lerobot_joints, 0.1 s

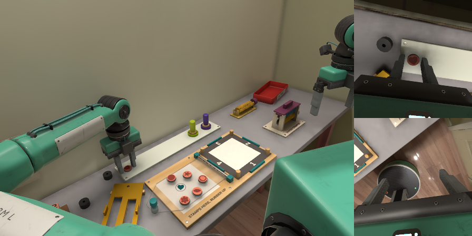R joints 105 61 -87 122 -76 99 -117, 465 -274 178, 0 0 -100, 0 -100 0, 110. L joints 90 57 -95 100 89 -85 67, 588 339 24, 0 1 -100, 41 -91 -1, 35. Torso joints 508. Camera 2 282 518, 84 -17 -51, -24 -97 -7
{"right_j1.pos": 104.9, "right_j2.pos": 60.6, "right_j3.pos": -87.5, "right_j4.pos": 121.9, "right_j5.pos": -75.5, "right_j6.pos": 99.1, "right_j7.pos": -117.3, "right_grip.pos": 100, "left_j1.pos": 90.0, "left_j2.pos": 57.2, "left_j3.pos": -94.9, "left_j4.pos": 100.4, "left_j5.pos": 88.8, "left_j6.pos": -85.4, "left_j7.pos": 67.4, "left_grip.pos": 32, "t1.pos": 507.8}

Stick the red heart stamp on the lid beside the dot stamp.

{"right_j1.pos": 104.9, "right_j2.pos": 60.6, "right_j3.pos": -87.5, "right_j4.pos": 121.9, "right_j5.pos": -75.5, "right_j6.pos": 99.1, "right_j7.pos": -117.3, "right_grip.pos": 100, "left_j1.pos": 89.9, "left_j2.pos": 57.3, "left_j3.pos": -94.9, "left_j4.pos": 100.4, "left_j5.pos": 88.8, "left_j6.pos": -85.4, "left_j7.pos": 67.4, "left_grip.pos": 21, "t1.pos": 507.8}
